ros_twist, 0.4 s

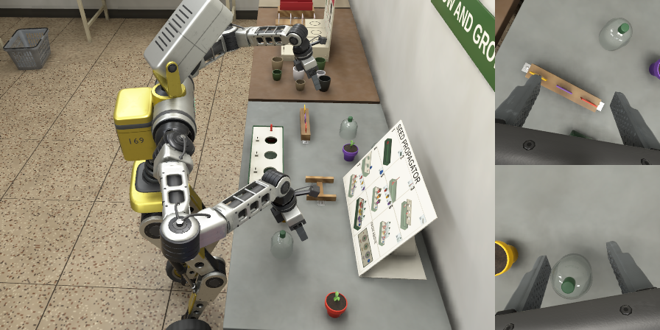R 378 -345 121, 35 6 -93, 20 -98 1, 64. L 566 281 224, 37 4 -93, 10 -100 0, 80. Base. Camera 151 -1131 1065, 8 75 -66, 99 -12 -2

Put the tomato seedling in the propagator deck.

right_twist: {linear: {x: 0.038, y: -0.208, z: -0.004}, angular: {x: 0.00, y: -0.07, z: -0.71}}
right_gripper: {position: 0.073}
left_twist: {linear: {x: 0.000, y: 0.000, z: 0.000}, angular: {x: 0.00, y: 0.00, z: 0.00}}
left_gripper: {position: 0.080}
cmd_vel: {linear: {x: 0.000, y: 0.000}, angular: {z: 0.000}}
